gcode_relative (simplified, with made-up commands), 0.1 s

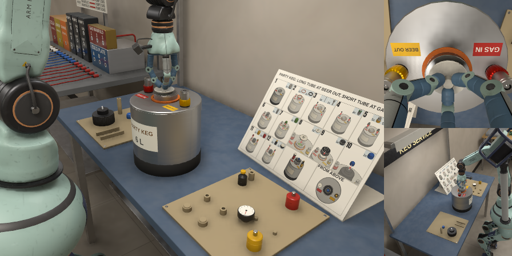R 352 52 250, 0 0 -100, 36 93 0, 11, tips 0 -13 147, 12 7 147, -12 7 147. Base. Camera -136 -755 556, 53 73 -43, 81 -59 1

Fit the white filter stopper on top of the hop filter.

G91 G1 X0.3 Y-0.8 Z-0.9 A0.0 B0.0 C0.0 S0.0
